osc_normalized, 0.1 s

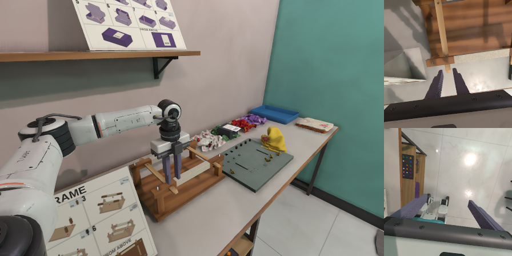R 416 -145 416, 0 0 -100, 0 -100 0, 128. L 423 508 178, 0 0 -100, 100 -1 0, 30. Base. Head 49 24. Camera 131 69 612, 60 69 -41, 75 -66 0

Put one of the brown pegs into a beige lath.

[0.000, 0.000, 0.000, 0.000, 0.000, 0.000, -1.00, -0.008, -0.001, 0.009, 0.000, 0.000, 0.000, 0.53, 0.000, 0.000, 0.000, 0.000, 0.000]
